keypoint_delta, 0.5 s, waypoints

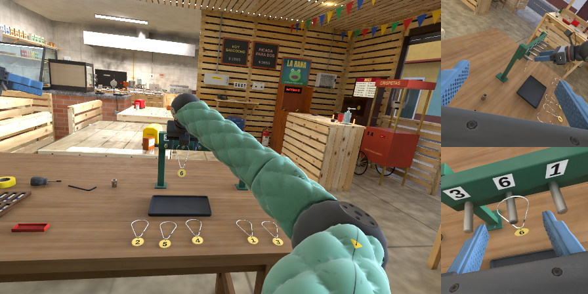R -112 220 841, -11 71 70, 99 0 16, 69. L -547 60 755, 82 25 52, 57 -23 -79, 110. Camera 1212, 2 24 97, 100 -9 0

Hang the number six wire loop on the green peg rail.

R507465448493501498509501501 L500500499500500501500499501
